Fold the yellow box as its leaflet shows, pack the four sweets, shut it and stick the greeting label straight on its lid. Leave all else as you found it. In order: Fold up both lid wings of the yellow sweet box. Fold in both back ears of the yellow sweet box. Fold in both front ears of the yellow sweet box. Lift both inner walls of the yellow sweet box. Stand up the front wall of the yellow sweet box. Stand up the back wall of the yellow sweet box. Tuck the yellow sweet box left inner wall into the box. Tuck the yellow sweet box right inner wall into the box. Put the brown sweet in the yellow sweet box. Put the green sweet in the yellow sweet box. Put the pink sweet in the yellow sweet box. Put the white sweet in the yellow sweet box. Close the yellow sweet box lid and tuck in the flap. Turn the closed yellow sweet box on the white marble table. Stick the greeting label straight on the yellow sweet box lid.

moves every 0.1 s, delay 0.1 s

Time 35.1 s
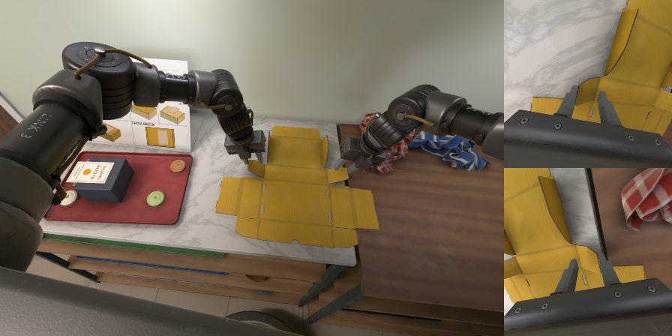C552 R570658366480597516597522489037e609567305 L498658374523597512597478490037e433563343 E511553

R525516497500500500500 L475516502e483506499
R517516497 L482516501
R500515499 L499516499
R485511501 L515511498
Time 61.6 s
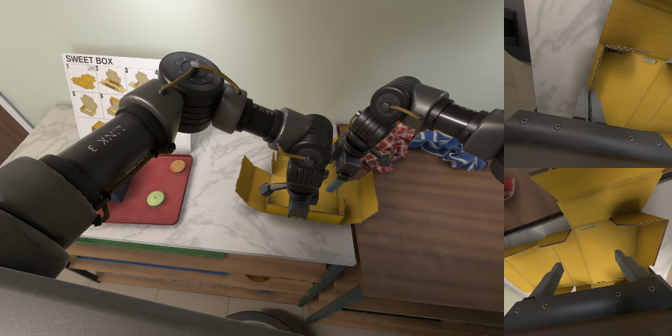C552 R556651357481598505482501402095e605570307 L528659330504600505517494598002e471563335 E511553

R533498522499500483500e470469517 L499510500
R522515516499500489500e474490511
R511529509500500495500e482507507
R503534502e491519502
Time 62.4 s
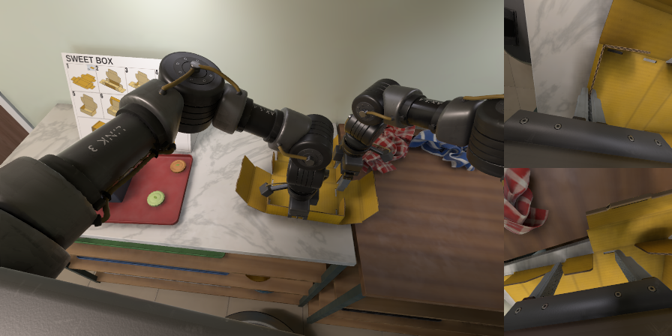C552 R567661362500600504482504402095e593565313 L528659330504600506517494598002e471563335 E511553

R497484482501500500493
R496484477501500501500
R496487473501500503493
R497492474501500509500
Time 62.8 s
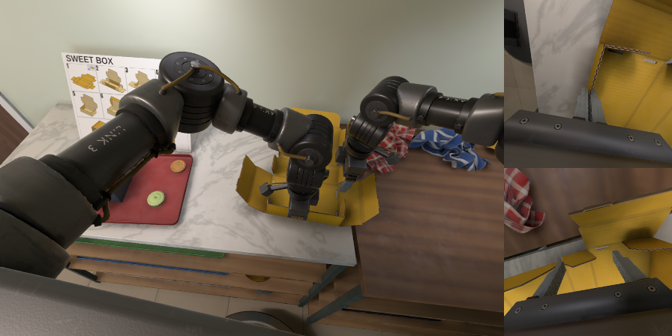C552 R566654356501600508482508402082e601561310 L528659329505600505519494598002e471563335 E511553

R497497477501500515496
R499501483499499517500
R499503487497499515500
R499503490496499513500
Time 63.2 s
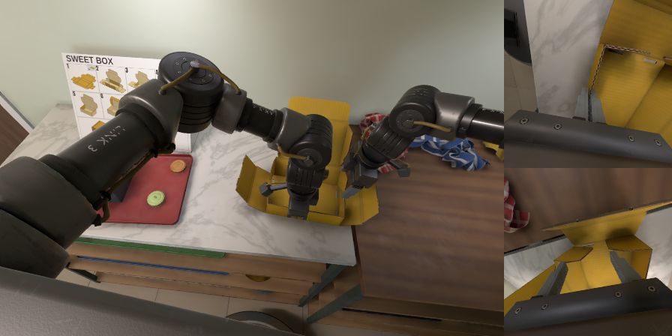C552 R565651349484598511481508402078e615562303 L528659330505600505518494598002e471563336 E511553

R499504490495499512492
R499505486494498512500e514506488
R499507481494498511493e513506489
R498511480
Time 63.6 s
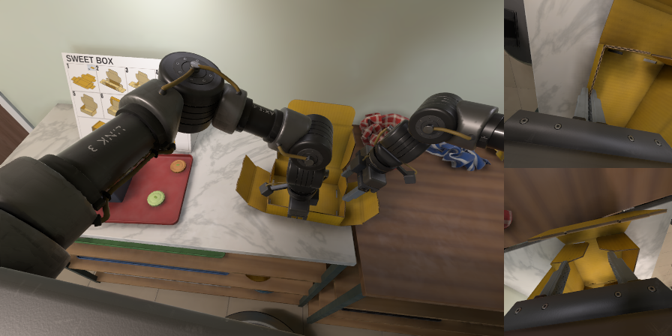C552 R564651345469595507482501402064e622564297 L528659330505600505518494598002e471563336 E511553

R498511483498500504500
R498509489
R500506495499500500500
hold
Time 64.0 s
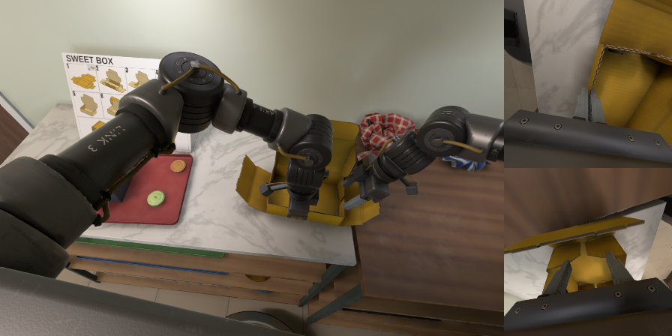C552 R563653339464593506482499402063e626566293 L528659330505600505518494598002e471563336 E511553

hold
L499507502499499500527
L499500502
L499483502e498485503
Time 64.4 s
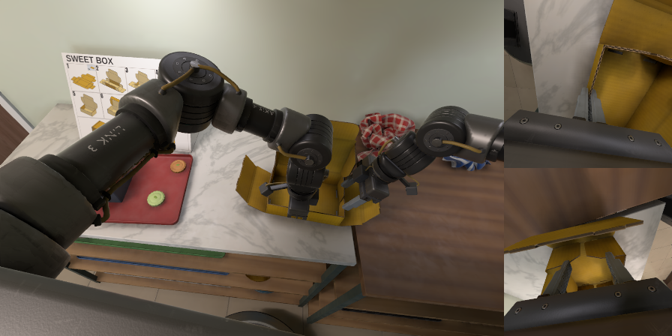C552 R563653339465593505483499402063e626566293 L528659330505600505519494598002e471563335 E511553

R500505499499500500500 L497465502500500500500e493473505
L484458506502512497500e475466512
L468464511503524495500e452468517
R500505499 L456471516504532493500e437472517
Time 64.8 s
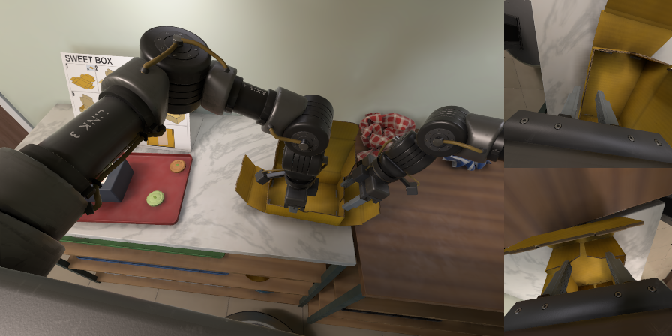C552 R563653339464593505483499402064e625566293 L524647331507600506527492596029e467555338 E511553

L454473518505534493500
L455478523508533493500
L457484528511532493470
L459492534514529494500
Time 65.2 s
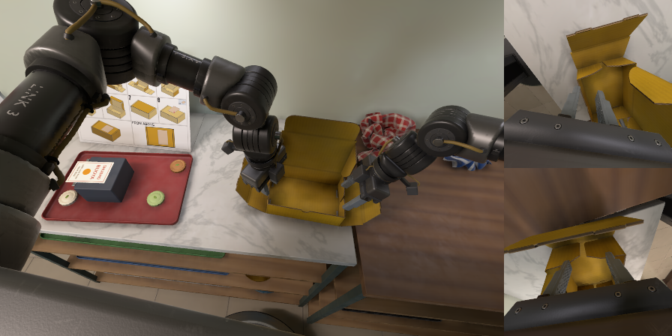C552 R563653339464593505483499402064e626566292 L507637338520598509564480574029e442545343 E511553

L459496538516528494500
L459498540518527495500e437502491
L459500540519526496500
L467508537523525496500
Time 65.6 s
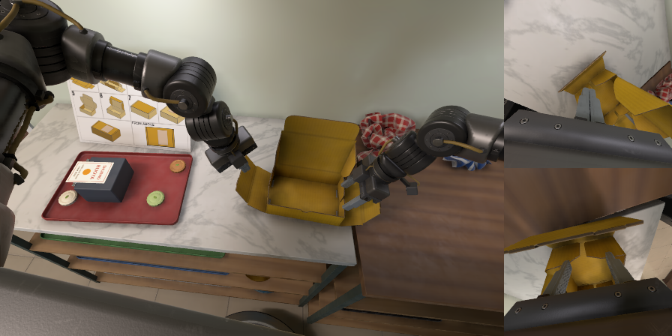C552 R563653338464593505483499402064e626566292 L491635352532593520584462540000e416545341 E511553

L477521531526524496500
L490535523529521496500
L501543517529517497500e477555487
L512539508523511497500e492551491
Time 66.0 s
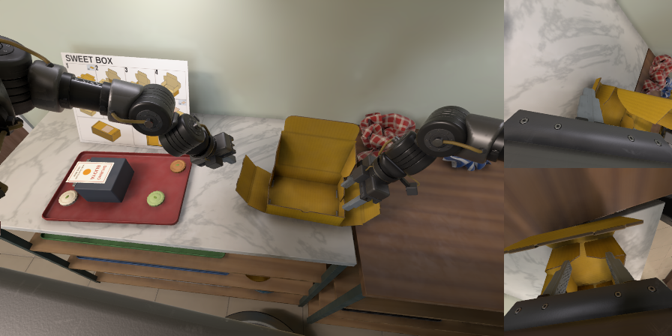C552 R563653339464593505483499402064e626566292 L483644363545581538588452498000e397555335 E511553

L521527502515506496500e505539496
L528506497
L531490495502501498500
L532481494
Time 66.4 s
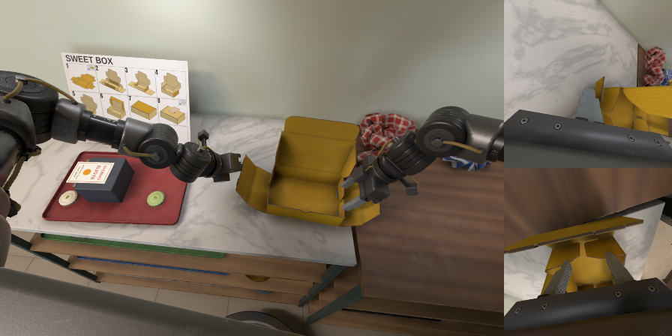C552 R563653339464593505483499402064e626566292 L491652364551571548585450483000e397570334 E511553

L530482493500500501500
L531484493501500503500
L533487494501500504500e542485514
L534492494501500506500
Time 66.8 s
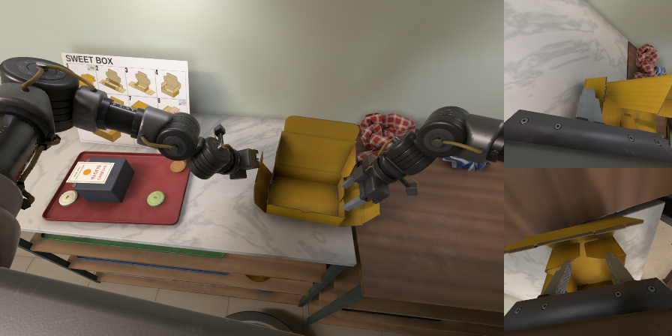C552 R563653339464593505483499402064e626566292 L502645362550572549586452482000e407566338 E511553

L533497494501500509540
L527504495502500514540
L520510495503500517540
L515513496504501520540
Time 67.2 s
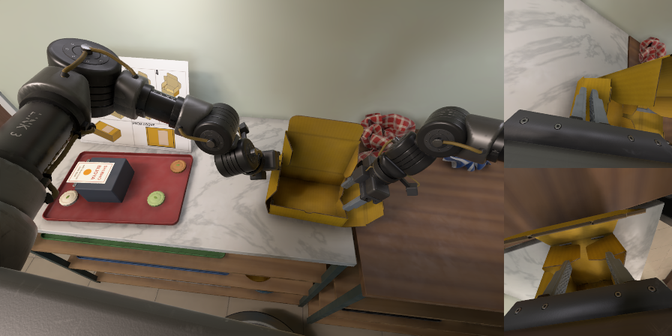C552 R564653338465593505483499402064e626566292 L513644360540577551592465482015e428561343 E511553

L511516498504501521527
L507517499504500521500
L506517499504500520500
L502520500502500514500
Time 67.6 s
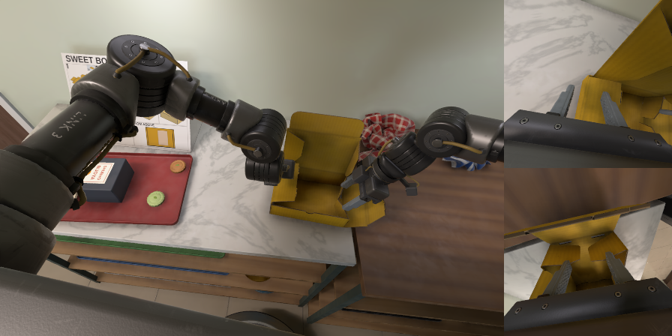C552 R563653339464593506483499402064e626566292 L516649359519581555597491480050e451560342 E511553

L499522500e518512493
L497522501e505511497
L496520501499500500478
L494517501
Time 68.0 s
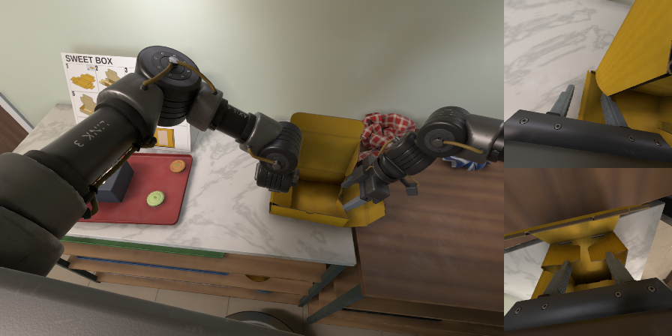C552 R563653339464593505483499402063e626566292 L517655359512582557598499480050e461563339 E511553

L492514502499500501460
L491511503500500501463
L491508503
L491508503
